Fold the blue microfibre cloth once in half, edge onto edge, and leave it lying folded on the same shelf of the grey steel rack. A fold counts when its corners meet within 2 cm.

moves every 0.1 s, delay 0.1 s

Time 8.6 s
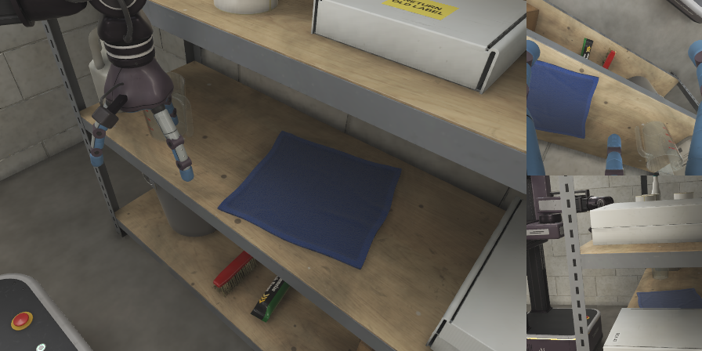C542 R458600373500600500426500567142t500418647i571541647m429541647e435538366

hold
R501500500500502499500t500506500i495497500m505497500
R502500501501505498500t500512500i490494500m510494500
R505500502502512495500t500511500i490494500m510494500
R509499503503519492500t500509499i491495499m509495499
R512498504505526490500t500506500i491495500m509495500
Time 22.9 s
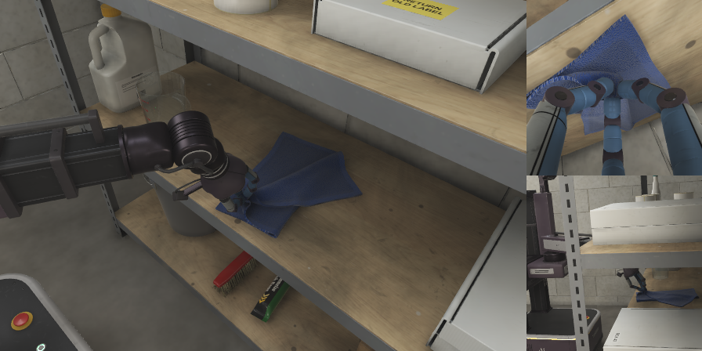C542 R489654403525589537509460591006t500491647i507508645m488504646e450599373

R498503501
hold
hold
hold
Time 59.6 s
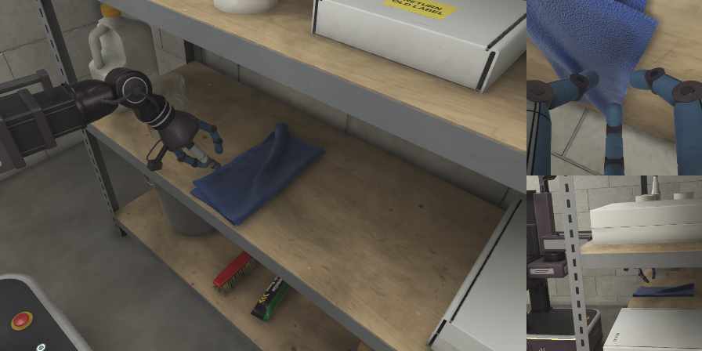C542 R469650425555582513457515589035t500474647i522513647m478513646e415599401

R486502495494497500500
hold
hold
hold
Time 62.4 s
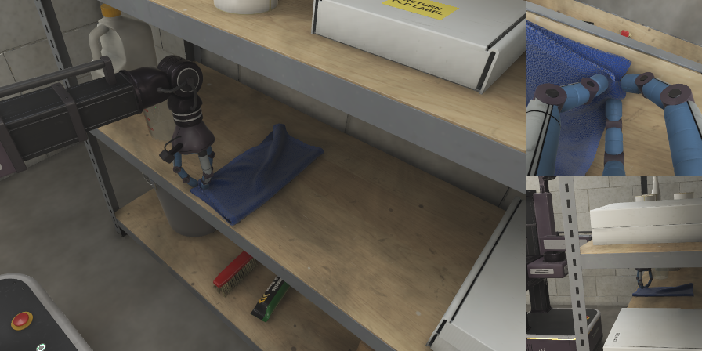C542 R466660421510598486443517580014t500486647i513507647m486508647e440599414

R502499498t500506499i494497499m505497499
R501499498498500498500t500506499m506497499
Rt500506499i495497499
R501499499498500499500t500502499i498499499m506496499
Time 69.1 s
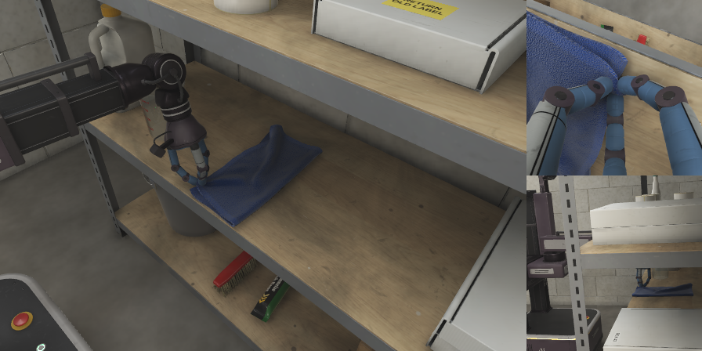C542 R465657420522595477446531578023t500480647i516510646m484510646e433599418

hold
Rt500495500i506503500m494503500
hold
hold
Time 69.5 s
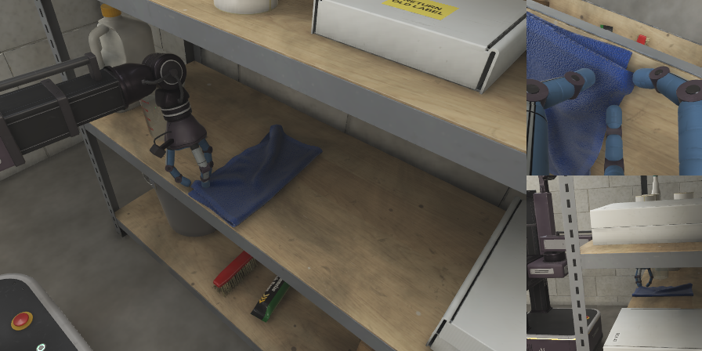C542 R465657420522595477446531578042t500471647i525514646m475514647e433599418

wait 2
R500498501497500497500
R499495501495500495500t500503500i498499500m502499500
R498490502491499491500t500502500
R498487503488496490500t500505499i494497499m507496498
R498486504486491492500t500502500i497499500m502499500
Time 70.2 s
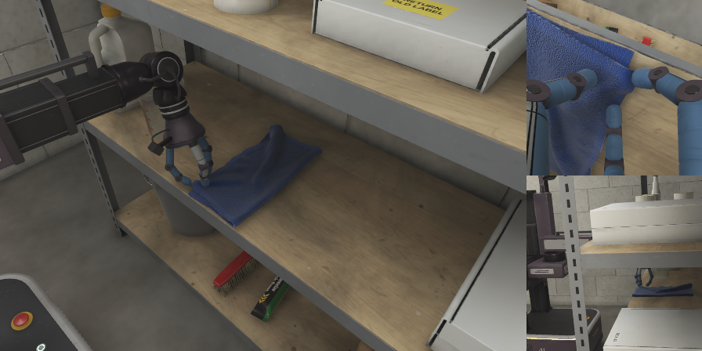C542 R465655420528592472448539576038t500473646i524514646m476513646e429599421

R499488504486487496500t500503499i497498499m504498499
R500492503489487499500t500500501i500500501m499501501
R500495503492490501500t500502499i497498499m503498499
R500498502496494501500t500499501i501501501m499501501
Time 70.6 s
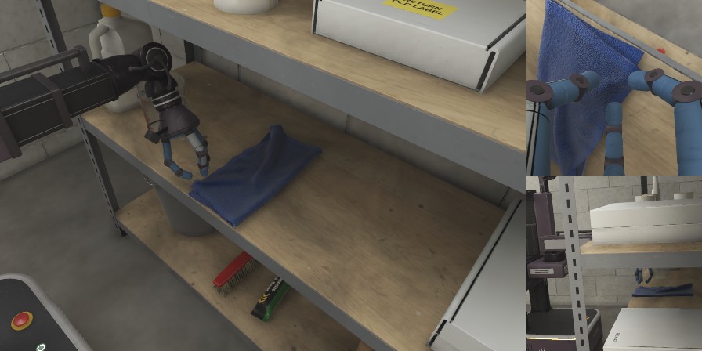C542 R465652421537585463441552562032t500475646i521512646m479512646e425599426

hold
Rt500499501i502501501
hold
hold
R500502500
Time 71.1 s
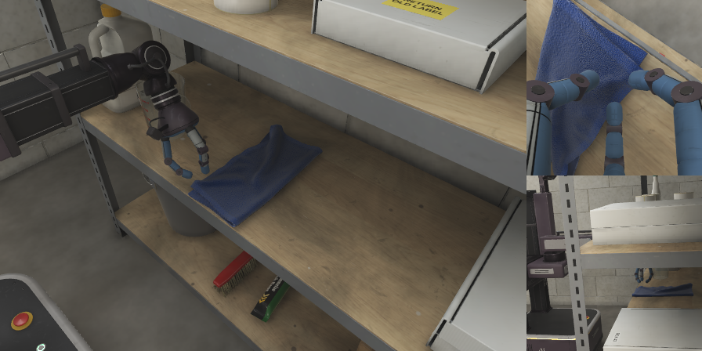C542 R465651422538585463439553559034t500475647i522512647m479512647e425599426

R500508500e500508500
R500514500e500514500
R500516500e500516500
R500512500e500512500
hold
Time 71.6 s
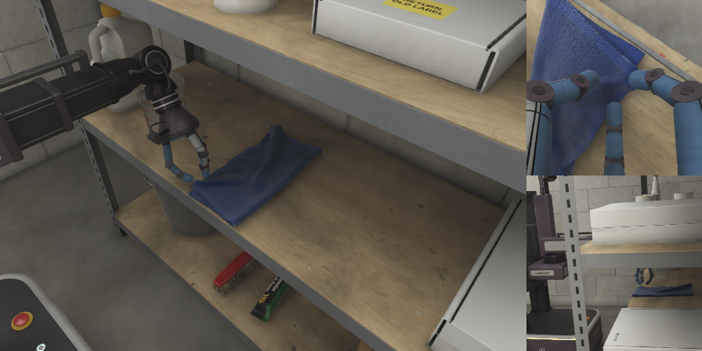C542 R465655422538585463439553559034t500475647i522512647m479512647e425604426

hold
hold
R500502499502501501500
R500505498503501503500
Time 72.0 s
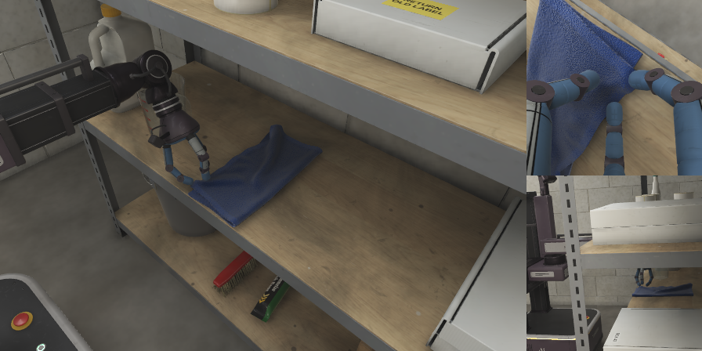C542 R465656422537585463439552559034t500475647i522512647m479512647e425604426

R501507497505502505500
R501507497505502506500
R500506498505502505500
R500504499t500503500i498499500m503498500
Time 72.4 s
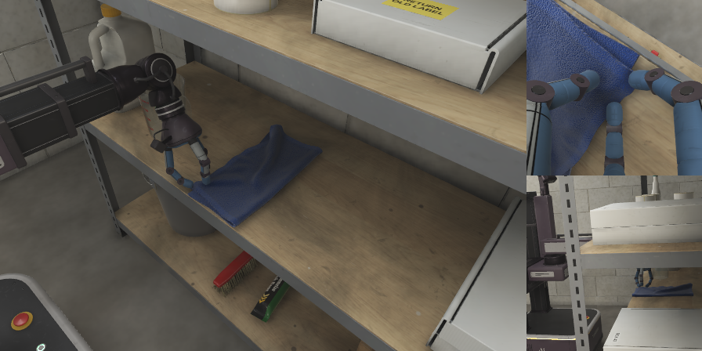C542 R465659421532589467437546563034t500475647i522512647m479512647e428604424

R500503500502500502500t500506500i496498500m504497500
R501502501501500501500i496498500m505497500
R501502502501500501500t500506500i496498500m505498500
R501501503t500506500i496498500m505498500
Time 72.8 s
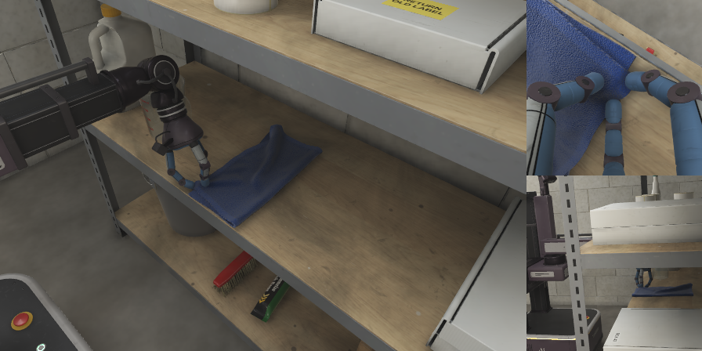C542 R465659421530590468437544564022t500481647i518510646m483509646e429604423

R501501503t500506500i496498500m505498500
R501500503501500501500t500506499i496498500m504498500
R501500503t500506499i496498500m505498500
R501501503t500505500i496499500m505498500
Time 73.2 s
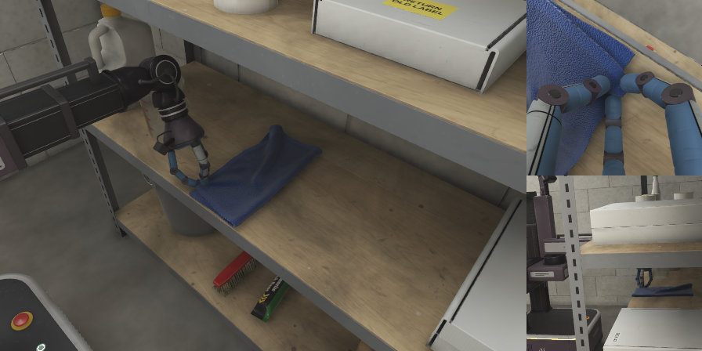C542 R465659422529591469437542565011t500488646i514507646m488506647e429604423

R501501504t500504500i496498500m505498500
R501501504t500504500i496498500m505498500
Rt500506500i495498500m506498500
R501500502501500501500i495498500m506498499
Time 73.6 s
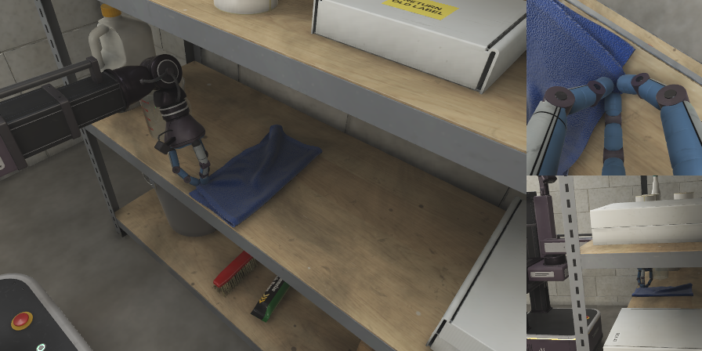C542 R466660423529591469437542565005t500490648i511505647m490504648e430604424

Rt500502499i494498500m503500499
R501500500501500500500i493498499
R501499500499500497500i492497499
R501496498498499494500t500506498i495499498m506499498
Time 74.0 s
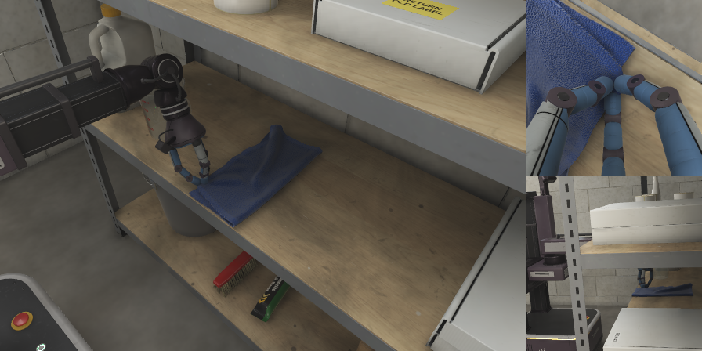C542 R466660423529591470437542565004t500490648i509503648m490504648e430604424

R501491497497498489500t500509496i491497495m510496495
R501486496496498485500t500512495i488494492m515493492
R500485496497498485500t500512494i486493491m516492491
R500488497498499488500
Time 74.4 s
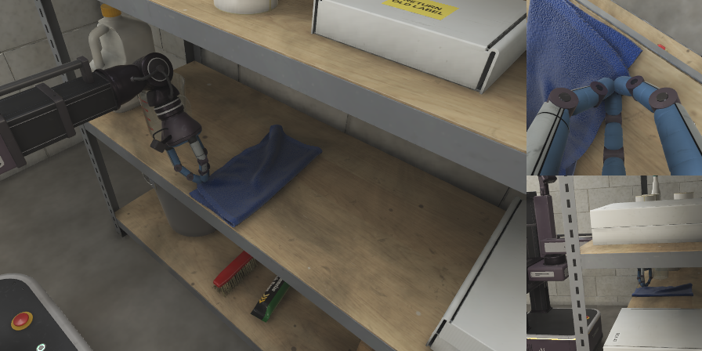C542 R466656422542585467442553562002t500493648i508503648m490505648e423604424

R500493498499499493500
hold
hold
hold
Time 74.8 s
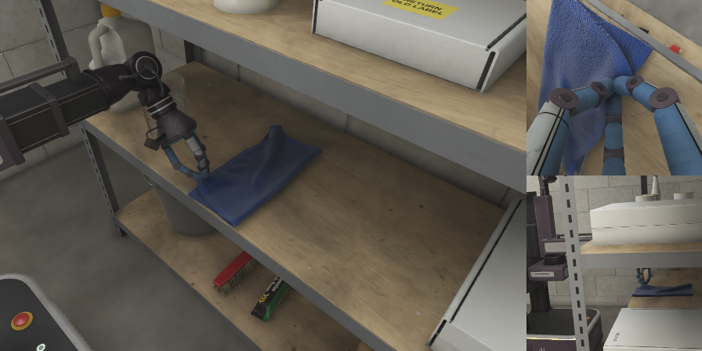C542 R466654422547582467445557561001t500493648i508503648m490505648e420604424

R502497499500499497500
R504494497500499494500
R509488494501497488500
R513482492503496483500
R518478489505495479500
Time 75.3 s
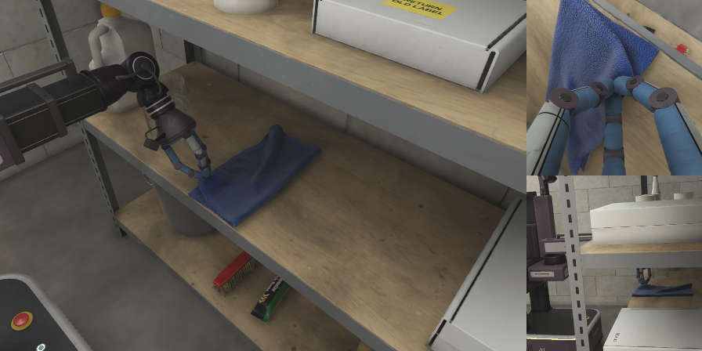C542 R468652421554578468448561560001t500493648i508503648m490505648e418604421

R522475487507494477500
R526473485509493478500
R529473483510493479500
R533474482511492481500
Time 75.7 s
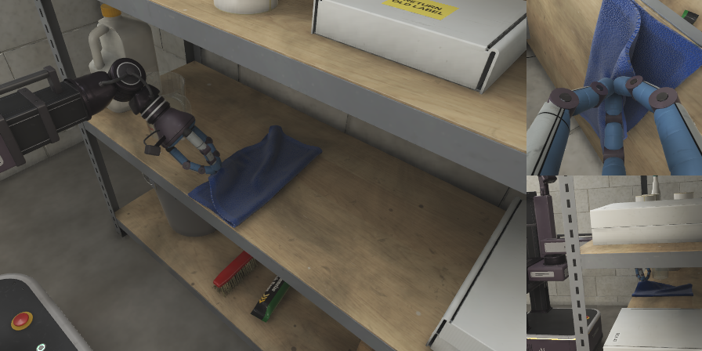C542 R476644417573564478460567563001t500493648i508503647m490505648e414604410

R536476481512492483500
R540480482513492486500
R543484482514492489500
R543488485513492492500
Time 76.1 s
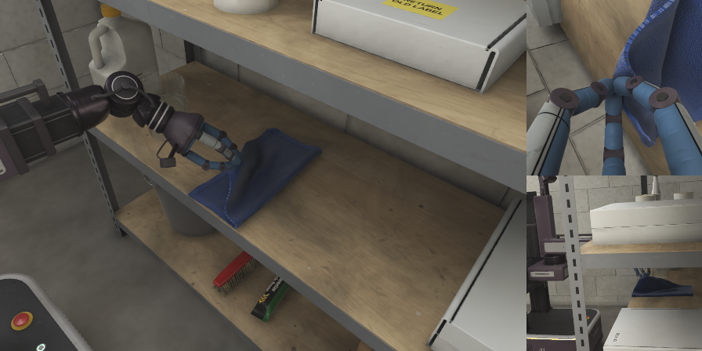C542 R490635411586551495466563569001t500493648i507503647m490505648e418604398

R540491487512493494500
R531494491509495496500
R521497493506497498500
R511498497
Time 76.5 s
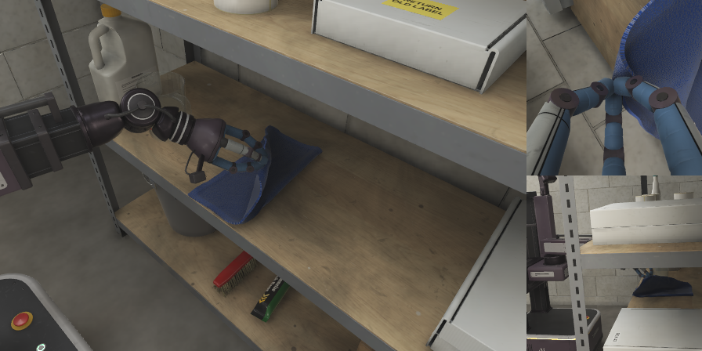C542 R501633408588547506464557574001t500493648i507503647m490505648e426604390

R505499498
hold
hold
hold
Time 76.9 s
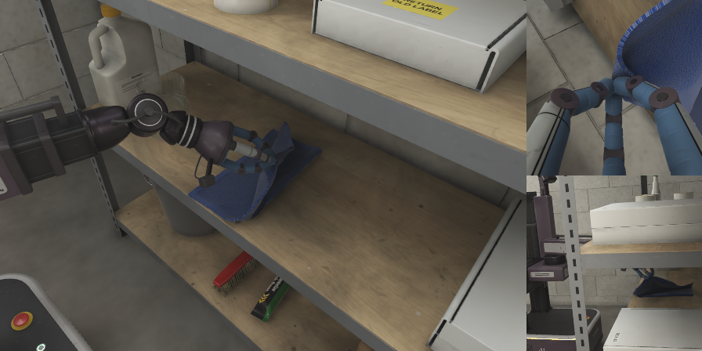C542 R503633407588546508464556574001t500493648i507503647m490505648e427604389

hold
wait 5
R497497499499501499500
R492494499496502497500
R482491498492505495500
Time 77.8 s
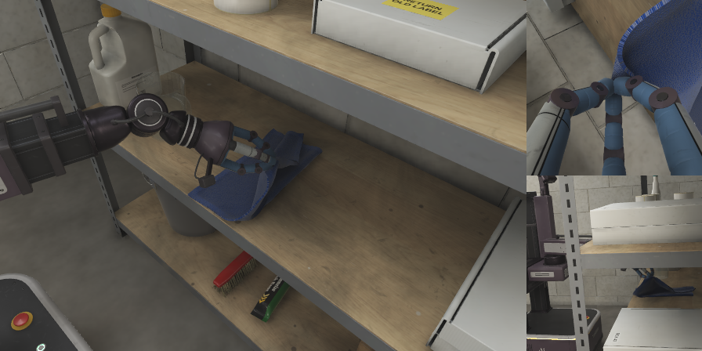C542 R503632407589546507465557574001t500493648i507503647m490505648e426604390

R472489498488507494500
R464492500485510496500
R458496504484510499500
R456503510486509504500
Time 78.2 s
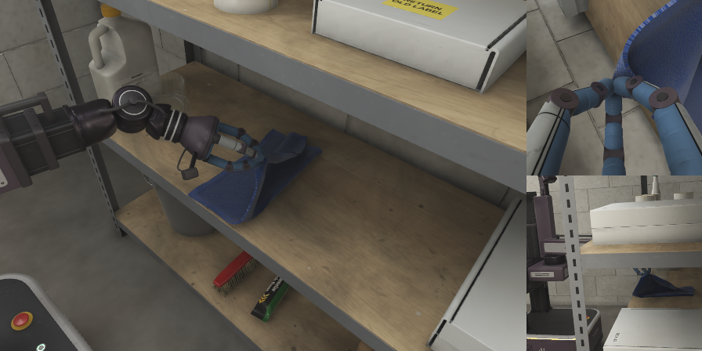C542 R494630406591541494473568568001t500493648i507503647m490505648e417604396

R455509514489508507500
R459515516494506510500
R464519516497503511500
R473518513500501510500
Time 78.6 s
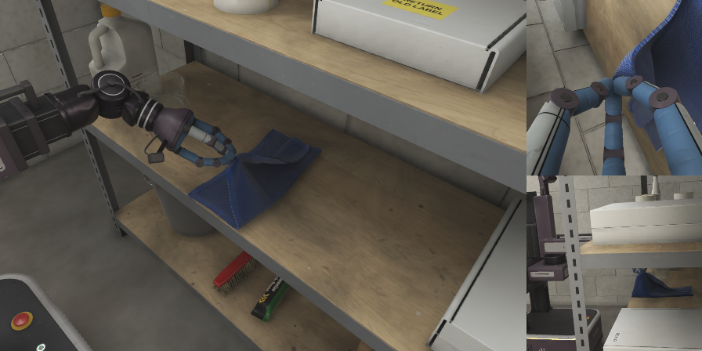C542 R479632410587546481474574562001t500493648i507503647m490505648e408604404

R482515509501500508500
R491509506
R496505502
R499502501
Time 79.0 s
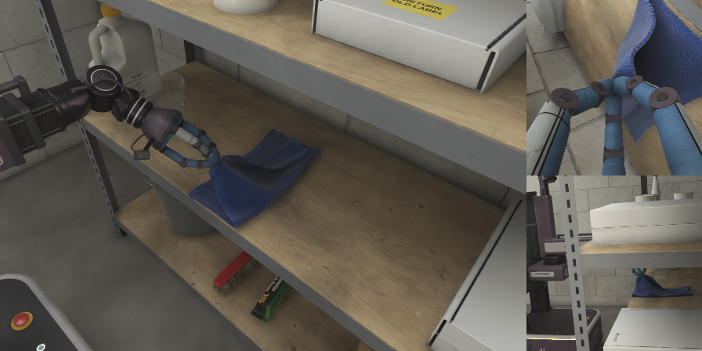C542 R473637413582554481468571563001t500493648i507502647m490505648e406604406

hold
hold
hold
R498503500501500502500
R495507501501500505500
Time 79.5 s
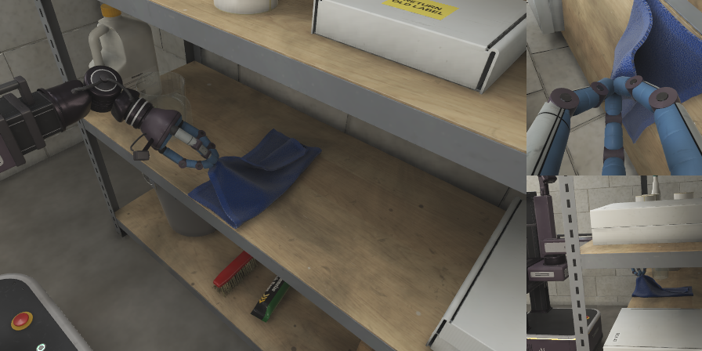C542 R473637413582554482468571563001t500493648i507502647m490505648e406604406

R490514501503500509500
R487520502504499512500
R485525502505499515500
R485527502505499516500
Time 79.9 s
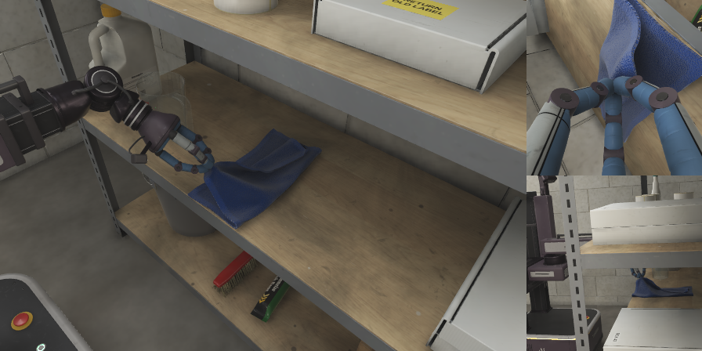C542 R469643414575564484459564565001t500493648i507502647m490505648e406604405

R487527502505500517500
R489526502505500518500
R491523502504500517500
R493519502503500515500
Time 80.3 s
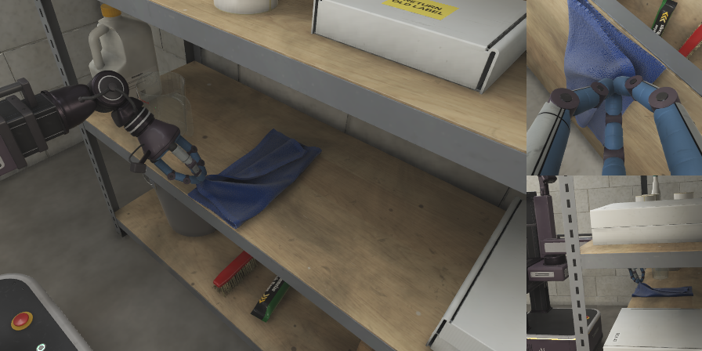C542 R465652414562578488448551568001t500493647i508502647m490505648e409604404

R495514502502499511500
R497509501502500508500
R499505501
hold
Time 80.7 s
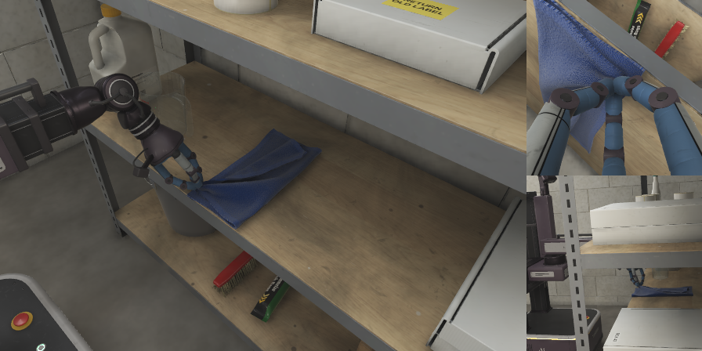C542 R463656415553585490443544569001t500493647i508502647m490505648e413604404

R500501500
hold
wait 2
R500497500499500496500
R501492499497500492500
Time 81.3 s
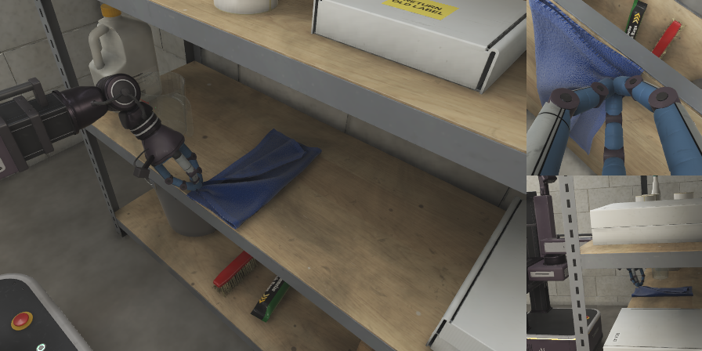C542 R463655415554584490443544569001t500493647i508502647m490505648e413604404

R503483497494500486500
R506474494492501482500
R510468492489502479500
R514464490487503479500
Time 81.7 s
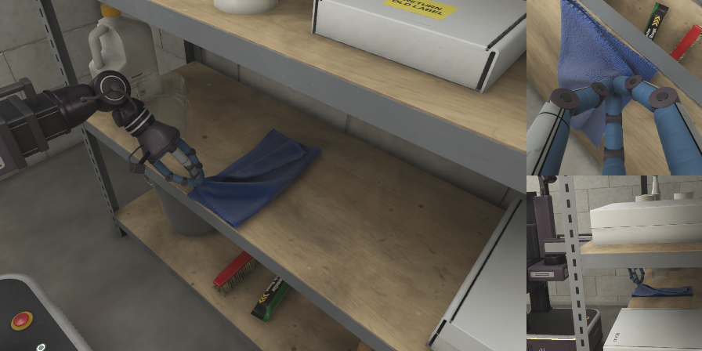C542 R465649413567573484452558566001t500493647i507502647m490505648e407604405

R520464487486503480500
R525465485486504482500
R530468481487504485500
R532473479488504488500
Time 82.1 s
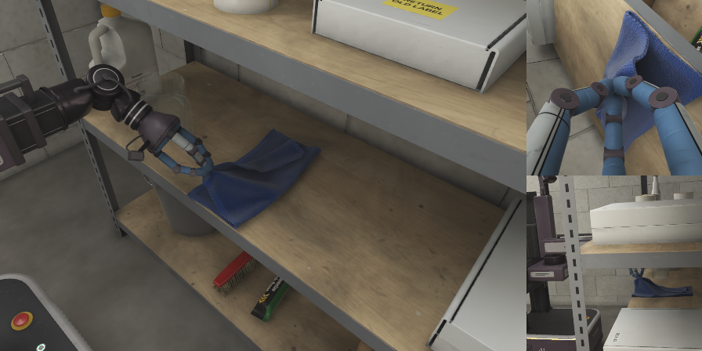C542 R473637408579554471469576557001t500493647i507502647m490505648e407604408

R528480481491503492500
R521487486494502495500
R508495494496502499500
R497503500497502503500
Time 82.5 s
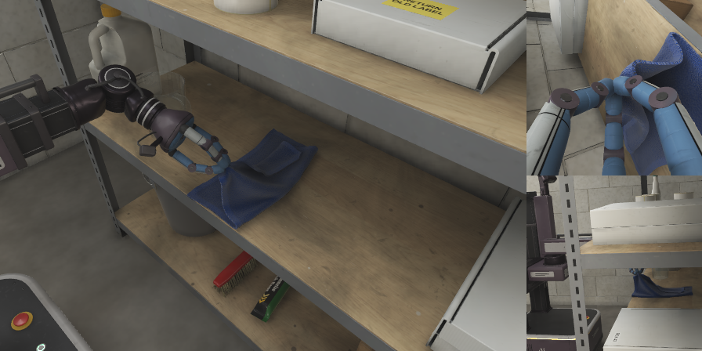C542 R481632403582545464476583551001t500493647i507502647m490505648e413604407

R485512506498503508500
R478519510499504513500
R475524513499505516500
R475526514500505518500
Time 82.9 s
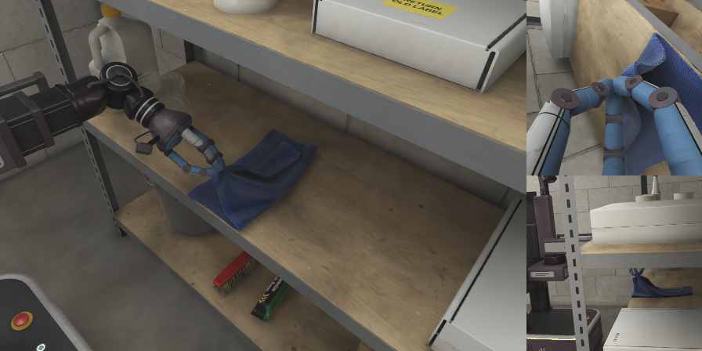C542 R475637405575553460469581550001t500493647i508502647m490505648e412604411

R478528513500505520500
R481529511502505521500
R483529511503504521500
R485528510505504521500
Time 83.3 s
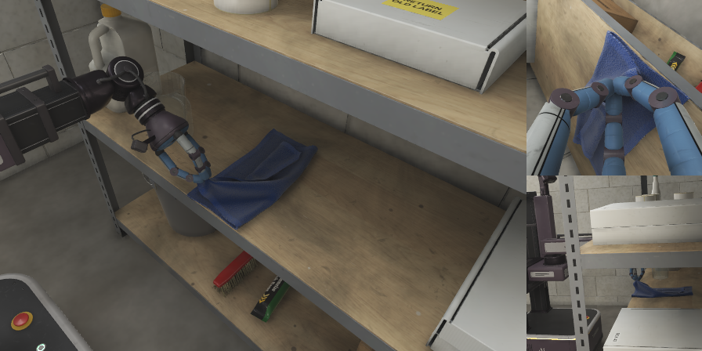C542 R468646409559569457455572553001t500493647i508502647m490505648e415604417

R488525508506503519500
R491521506507502516500
R494515504506501512500
R496510503504501508500
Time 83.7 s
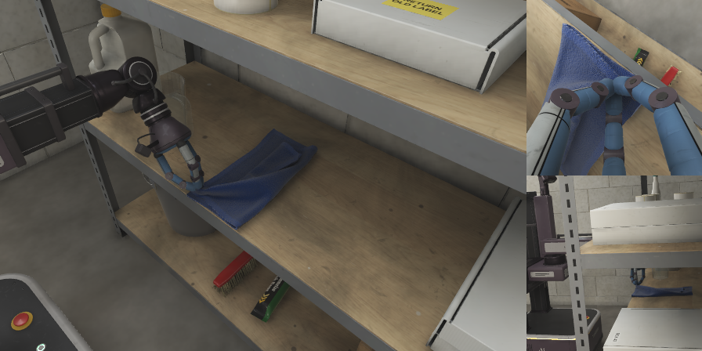C542 R464654411543581461444558559001t500494647i508502647m490505648e420604418

hold
R499502501
R500501500501500501500
hold
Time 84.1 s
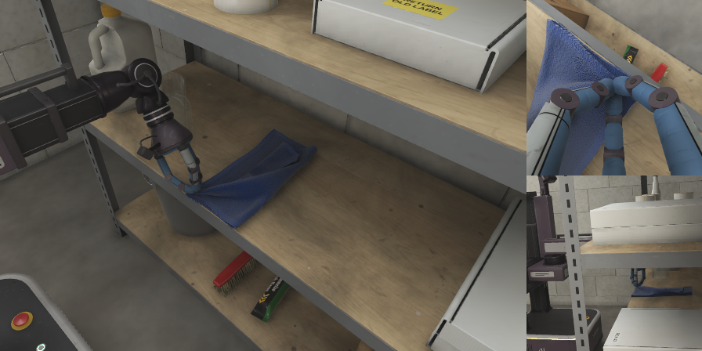C542 R463655412540584462442555560001t500494647i508502647m490505648e421604418

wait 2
Rt500508495i489496493m514492492
Rt500500497i497501496m506497495
Rt500490499i506506499m496503498
Rt500487500i509508500m493505498
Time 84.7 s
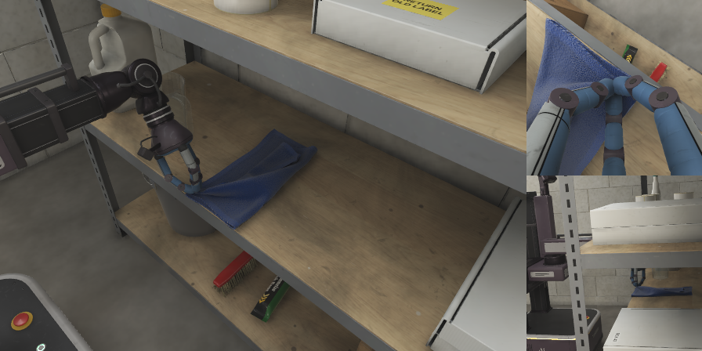C542 R463656412540584463442554560003t500491646i509502645m490505647e421604417

Rt500488501i510509501m491505499
Ri507505501m494504500
Rt500498500i503502501m497502501
Rm500500501
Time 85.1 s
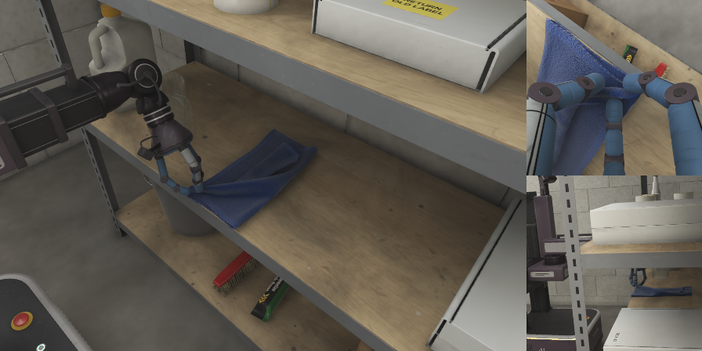C542 R463656412540584463442554560025t500480647i518510647m482510646e421604417

R499498501499500499500t500494500i504503500m495503500
R497495502498500496500
R494491504498499492500i504502500
R491487506499497487500m498501500
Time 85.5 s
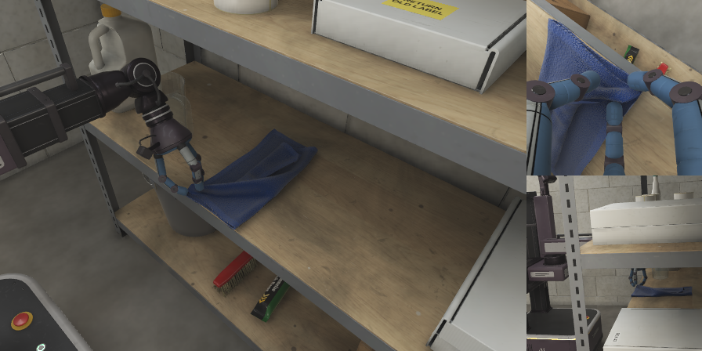C542 R462654413544581461444558559035t500474647i522513647m478513646e419604418

R489485508503495483500
R489486508508494482500
R489488508512493484500
R491492507515493487500
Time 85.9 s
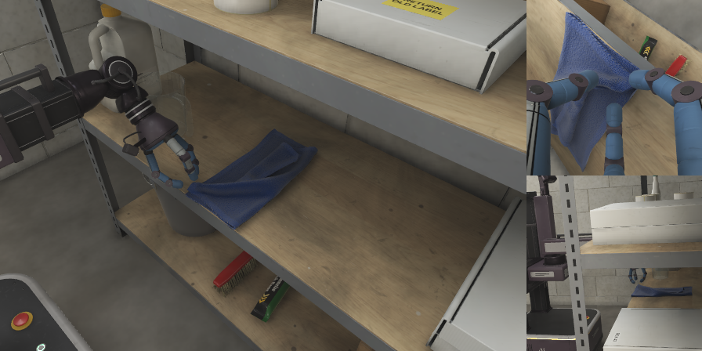C542 R460650415559574469452564560035t500474647i522513647m478513646e407604415

R493495506515493490500
R495497504513494493500
R497499502509496496500
hold
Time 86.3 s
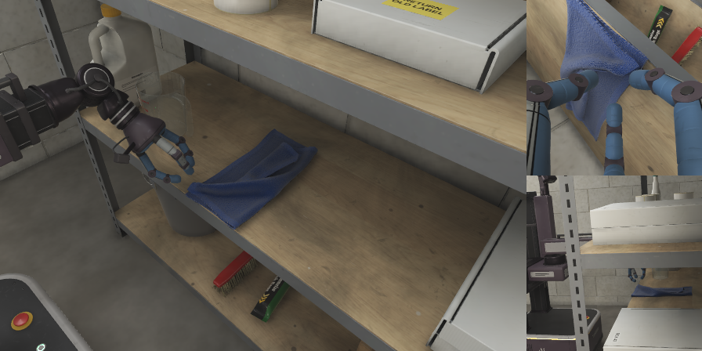C542 R458648417568572485453558566035t500474647i522513647m478513646e400604407

hold
hold
R506497502500498499500t500503500i498499500m502499500
R513495505499495497500t500503499i497498499m502499499
R526490510497490494500t500506498i492496497m507496498
